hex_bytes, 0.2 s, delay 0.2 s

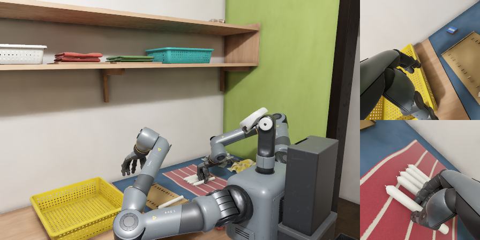R 125 641 1385, 0 100 1, -59 -1 80, 13, tips 17 30 124, 25 60 125, 6 60 125, -14 59 121. L -191 462 1059, 0 100 0, 69 0 -73, 96, tips 17 13 122, 29 -106 123, 6 -107 125, -18 -107 121. Base. Camera 663, 0 20 98, 100 2 0

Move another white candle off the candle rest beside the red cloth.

7FB80D76E80C80F800FFA800800800800800800800800800800800800800800800800800800000800800800800800800800800800800800800800800800
